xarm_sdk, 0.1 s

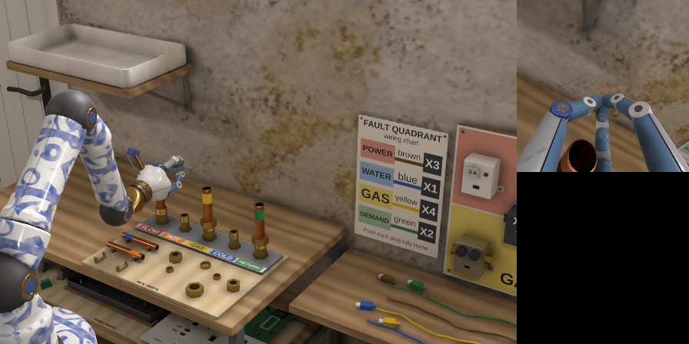R 700 141 152, 100 10 1, 10 -100 -1, 0, tips 0 -9 146, 7 2 147, -6 2 146. Base. Camera -629 -1033 994, 74 51 -44, 56 -83 -2
arm.set_servo_cartesian([700.3, 140.6, 151.6, -27.9, -89.1, -146.5])
arm.set_gripper_position(0)
arm.move_thumb(0.0, -9.4, 146.3)
arm.move_index(7.1, 2.3, 146.6)
arm.move_middle(-5.9, 2.2, 145.9)
base.move(0.0, 0.0, 0.0)

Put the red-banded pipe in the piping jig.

arm.set_servo_cartesian([699.0, 140.2, 151.3, -28.1, -89.1, -146.4])
arm.set_gripper_position(59)
arm.move_thumb(0.0, -18.3, 146.3)
arm.move_index(15.1, 7.3, 146.6)
arm.move_middle(-15.9, 7.2, 146.9)
base.move(0.2, 0.0, 0.0)
